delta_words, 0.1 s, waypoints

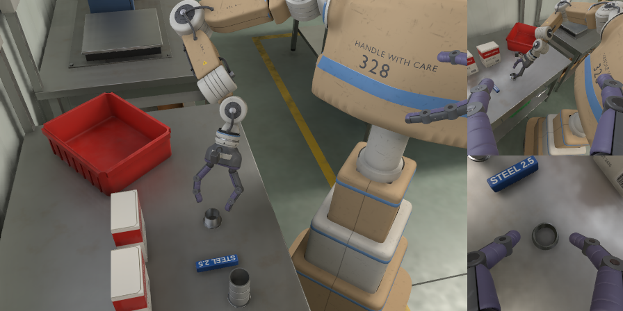R -48 792 686, -21 82 -53, -93 0 37, 62, tips 0 -40 146, 0 39 147. L 316 366 559, -69 42 59, 54 -25 81, 126, tips 0 75 146, 0 -74 147. Camera 860, 0 68 73, 100 0 0

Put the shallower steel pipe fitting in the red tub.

R left 3 down 35 near 4 tipaway 0t500500500i500500500 L right 0 tipaway 0
